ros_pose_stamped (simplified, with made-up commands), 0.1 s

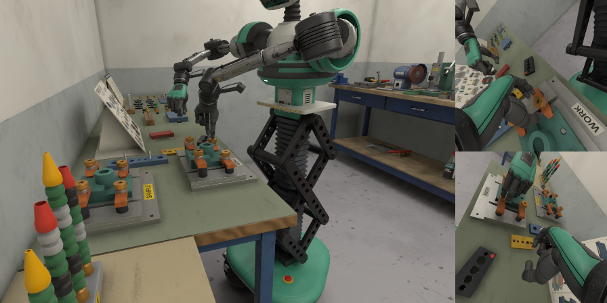R 380 -240 130, 1 1 -100, 64 76 1, 19, tips 16 23 107, 17 71 108, 6 44 74, -10 40 66, -22 39 59. L 373 -9 108, 1 0 -100, 37 93 0, 41, tips 15 -19 124, 23 -75 126, 6 -75 125, -10 -41 65, -21 -40 59. Base. Camera 846 840 381, -51 -79 -33, -84 54 -1
right_pose: {position: {x: 0.3802, y: -0.2404, z: 0.1305}, orientation: {x: 0.343, y: 0.939, z: 0.005, w: 0.001}}
right_gripper: {position: 0.0193}
right_thumb: {thumb_x: 0.0162, thumb_y: 0.0228, thumb_z: 0.1068}
right_index: {index_x: 0.0167, index_y: 0.0707, index_z: 0.1079}
right_middle: {middle_x: 0.0063, middle_y: 0.0436, middle_z: 0.0743}
right_ring: {ring_x: -0.0098, ring_y: 0.0400, ring_z: 0.0659}
right_little: {little_x: -0.0216, little_y: 0.0395, little_z: 0.0594}
left_pose: {position: {x: 0.3726, y: -0.0093, z: 0.1082}, orientation: {x: 0.188, y: 0.982, z: 0.001, w: 0.007}}
left_gripper: {position: 0.0409}
left_thumb: {thumb_x: 0.0150, thumb_y: -0.0187, thumb_z: 0.1244}
left_index: {index_x: 0.0234, index_y: -0.0748, index_z: 0.1258}
left_middle: {middle_x: 0.0063, middle_y: -0.0746, middle_z: 0.1253}
left_ring: {ring_x: -0.0100, ring_y: -0.0411, ring_z: 0.0652}
left_little: {little_x: -0.0213, little_y: -0.0397, little_z: 0.0587}
base: {forward: 0.0000, left: 0.0000, turn_left: 0.000}

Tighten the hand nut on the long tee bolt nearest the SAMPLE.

right_pose: {position: {x: 0.3802, y: -0.2401, z: 0.1305}, orientation: {x: 0.343, y: 0.939, z: 0.005, w: 0.001}}
right_gripper: {position: 0.0194}
right_thumb: {thumb_x: 0.0158, thumb_y: 0.0223, thumb_z: 0.1069}
right_index: {index_x: 0.0165, index_y: 0.0708, index_z: 0.1079}
right_middle: {middle_x: 0.0063, middle_y: 0.0436, middle_z: 0.0744}
right_ring: {ring_x: -0.0098, ring_y: 0.0403, ring_z: 0.0652}
right_little: {little_x: -0.0215, little_y: 0.0388, little_z: 0.0596}
left_pose: {position: {x: 0.3936, y: 0.0119, z: 0.1261}, orientation: {x: 0.154, y: 0.988, z: 0.001, w: 0.007}}
left_gripper: {position: 0.0357}
left_thumb: {thumb_x: 0.0150, thumb_y: -0.0212, thumb_z: 0.1244}
left_index: {index_x: 0.0234, index_y: -0.0723, index_z: 0.1258}
left_middle: {middle_x: 0.0063, middle_y: -0.0731, middle_z: 0.1253}
left_ring: {ring_x: -0.0100, ring_y: -0.0402, ring_z: 0.0660}
left_little: {little_x: -0.0208, little_y: -0.0388, little_z: 0.0596}
